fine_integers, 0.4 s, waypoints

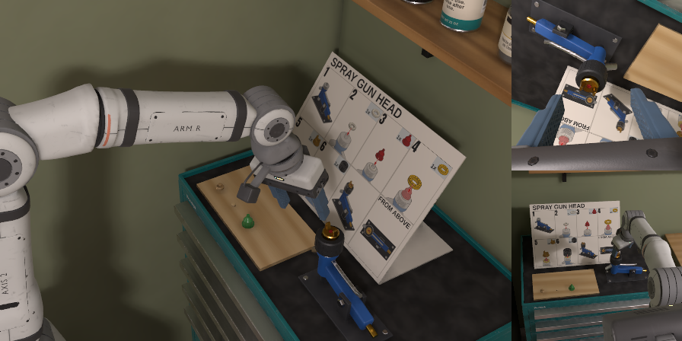R 537 -138 233, 33 -10 -94, -22 96 -18, 68. Camera -67 -661 980, 52 56 -65, 73 -68 1
53731,-13797,23257,-3611,27849,-2011,6786

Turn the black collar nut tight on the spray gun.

done
